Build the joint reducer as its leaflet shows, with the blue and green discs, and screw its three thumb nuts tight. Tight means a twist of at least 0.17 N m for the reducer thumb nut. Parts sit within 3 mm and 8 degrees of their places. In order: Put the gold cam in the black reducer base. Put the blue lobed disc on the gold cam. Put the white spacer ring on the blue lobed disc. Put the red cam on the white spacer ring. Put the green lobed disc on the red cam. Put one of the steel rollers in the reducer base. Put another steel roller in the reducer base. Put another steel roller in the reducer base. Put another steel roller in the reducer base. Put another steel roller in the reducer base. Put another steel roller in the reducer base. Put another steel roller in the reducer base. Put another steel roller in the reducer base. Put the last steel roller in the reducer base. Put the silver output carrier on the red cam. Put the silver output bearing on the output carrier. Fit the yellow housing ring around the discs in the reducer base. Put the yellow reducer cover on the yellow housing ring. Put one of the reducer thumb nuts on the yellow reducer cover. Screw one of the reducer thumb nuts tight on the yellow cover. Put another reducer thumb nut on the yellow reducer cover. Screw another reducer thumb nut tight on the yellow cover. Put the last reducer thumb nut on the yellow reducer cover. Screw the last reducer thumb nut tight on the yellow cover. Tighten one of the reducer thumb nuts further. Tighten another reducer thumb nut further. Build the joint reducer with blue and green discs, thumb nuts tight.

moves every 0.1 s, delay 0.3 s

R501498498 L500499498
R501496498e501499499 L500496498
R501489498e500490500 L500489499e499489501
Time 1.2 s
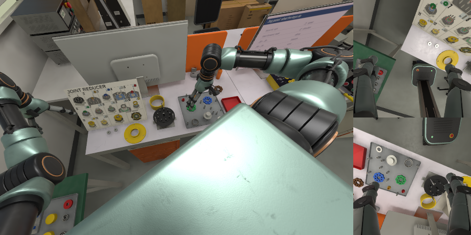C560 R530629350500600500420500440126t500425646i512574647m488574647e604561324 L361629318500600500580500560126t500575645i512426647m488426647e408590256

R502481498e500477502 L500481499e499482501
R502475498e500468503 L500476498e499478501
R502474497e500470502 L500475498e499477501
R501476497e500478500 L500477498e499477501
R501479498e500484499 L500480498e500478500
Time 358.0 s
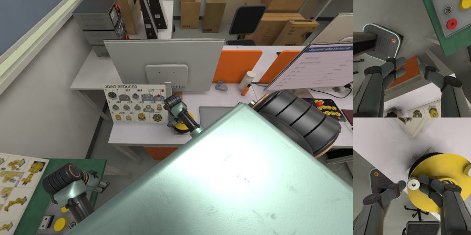C560 R496687346502600502565497576024t500479645i512520646m488521647e543628281 L409669258500600500416500554024t500521645i512481647m488480646e457628197

R501488499t500497500i500503500m500502500
R500476499t500488500i500511500m500510500
R500464500t500481500i500519500m500518500
R500458500t500481500i500519500m500519500
R501457499t500487500m500513500
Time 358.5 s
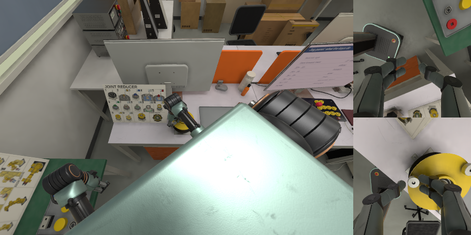C560 R496684346502600502565497576026t500478645i512521646m488522646e543628281 L409669257500600500416500554024t500521645i512481647m488480646e457628197

R501467499i500507500
R500479499
R500490499
R500496499
hold
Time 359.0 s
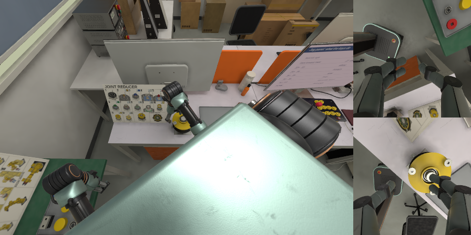C560 R496664346502600503565497576068t500457646i512542646m488542647e542628284 L409669258500600500416500554024t500521645i512481647m488480646e457628197

hold
hold
hold
hold
R501499500
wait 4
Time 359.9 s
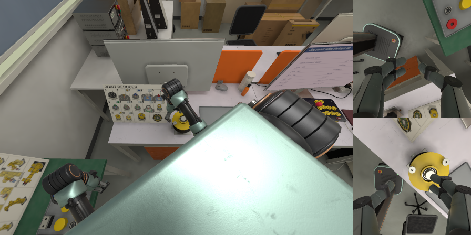C560 R496662346502600502565497576070t500456646i512543646m488543647e541628285 L409669257500600500416500554024t500521645i512481647m488480646e457628197

hold
hold
hold
hold
hold
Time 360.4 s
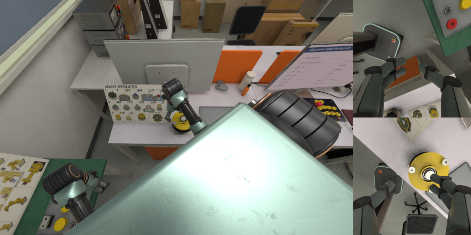C560 R496661346502600502565497576070t500456646i512543646m488543647e541628285 L409669257500600500416500554024t500521645i512481647m488480646e457628197

hold
hold
hold
hold
hold
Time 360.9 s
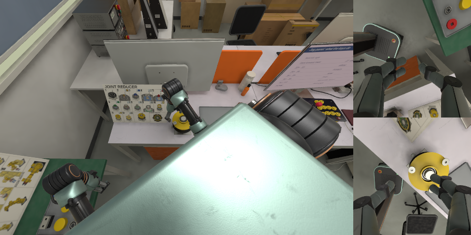C560 R496661346502600502565497576070t500456646i512543646m488543647e541628285 L409669257500600500416500554024t500521645i512481647m488480646e457628197

done
